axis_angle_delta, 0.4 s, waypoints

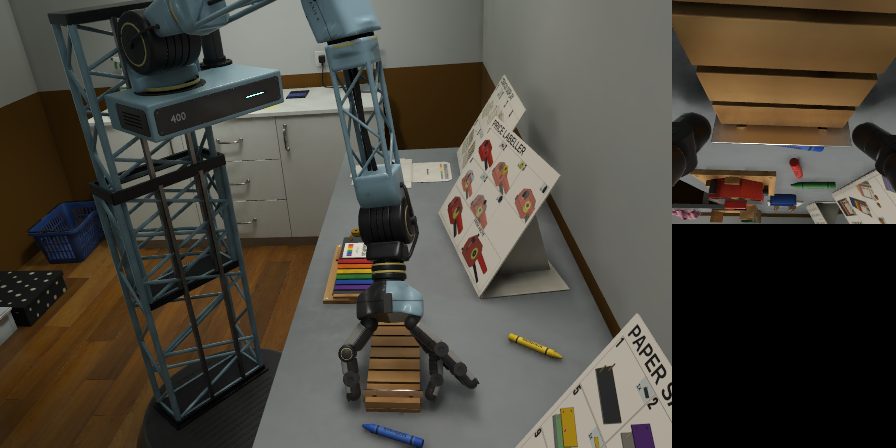R 777 -95 36, 39 -46 -80, 78 63 2, 104, tips 0 -66 176, 30 123 159, 0 62 178, -30 125 157. Camera 1268 -627 704, -67 60 -44, 70 71 -9

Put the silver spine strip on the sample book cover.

position: 0.0 0.0 0.0; gripper: 8.3; thumb: 0.0 0.5 0.0; index: 0.0 0.0 -0.1; middle: 0.0 -0.9 0.0; ring: 0.0 -0.2 0.2
